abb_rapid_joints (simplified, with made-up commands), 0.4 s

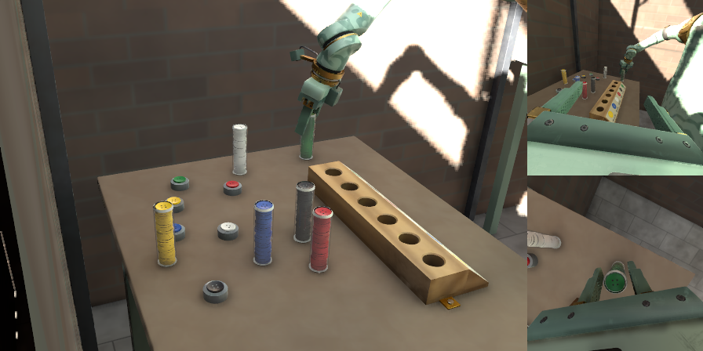R joints 38 97 -65 112 -136 65 69, 336 -556 81, 17 -25 -95, -83 -56 0, 44. L joints 0 50 -5 133 -76 59 -84, 333 126 269, 14 -99 -7, -99 -13 -10, 110. Torso joints 359. Base. Camera 988 420 562, -43 -77 -46, -88 48 2
T_ROB_R: MoveAbsJ [38.2,96.8,-64.6,112.2,-135.9,64.8,69.3], v10, fine, tool0;
T_ROB_R: g_MoveTo 43.9;
T_ROB_L: MoveAbsJ [-0.3,49.6,-5.2,132.6,-75.6,59.0,-84.4], v10, fine, tool0;
T_ROB_L: g_MoveTo 110.0;
Set_torso [359.4];
Set_base [0.0,0.0,0.0];

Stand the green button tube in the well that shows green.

T_ROB_R: MoveAbsJ [38.7,98.2,-63.8,113.3,-134.9,65.7,68.4], v20, fine, tool0;
T_ROB_R: g_MoveTo 21.4;
T_ROB_L: MoveAbsJ [-0.4,49.6,-5.1,132.6,-75.5,59.0,-84.5], v10, fine, tool0;
